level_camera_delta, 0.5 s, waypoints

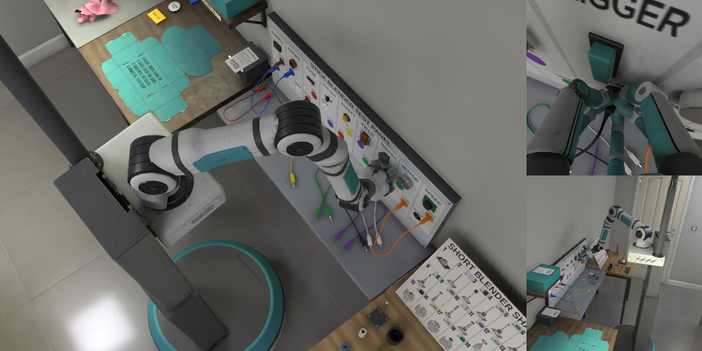R 273 1483 742, 47 66 59, 24 55 -80, 8, tips 0 -11 140, 9 -3 139, 6 8 140, -4 14 142, -12 -9 143. Base. Camera 1692, -6 89 45, 100 7 0

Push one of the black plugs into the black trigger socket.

R500500500500500500536t500482506i529491509m511516507r485511504l483500504 B500500500
